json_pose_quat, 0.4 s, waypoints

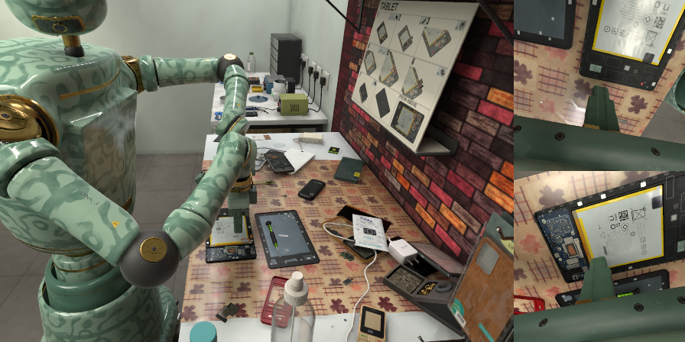R 470 -63 44, 0 -1 -100, -18 98 -1, 0. L 444 80 45, 1 1 -100, -98 -21 -1, 0. Base. Camera 556 -688 553, -6 87 -48, 100 7 1
{"right": {"position": [0.470, -0.063, 0.044], "rotation": [0.000, -0.089, 0.996, -0.005], "gripper": 0.000}, "left": {"position": [0.444, 0.080, 0.045], "rotation": [0.006, -0.777, 0.630, -0.001], "gripper": 0.000}, "base": [0.000, 0.000, 0.000]}

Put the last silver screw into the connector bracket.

{"right": {"position": [0.470, -0.062, 0.043], "rotation": [0.000, -0.089, 0.996, -0.006]}, "left": {"gripper": 0.003}, "base": [0.022, 0.040, -0.026]}
